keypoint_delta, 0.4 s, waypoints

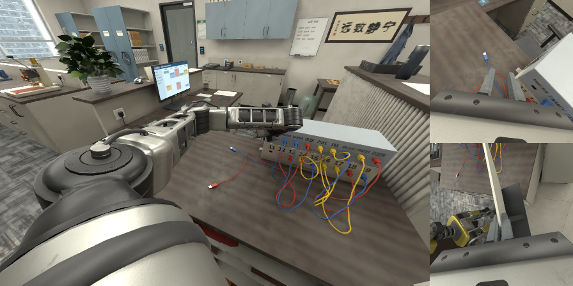R 524 175 -117, -30 82 50, 94 35 0, 4. L 196 338 542, -17 70 69, 97 0 24, 28. Base. Head 55 35. Camera 502, 0 57 82, 100 0 0

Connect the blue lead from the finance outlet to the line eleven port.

R500499500503500499495497500 L448550586446499493458499465 B500500500
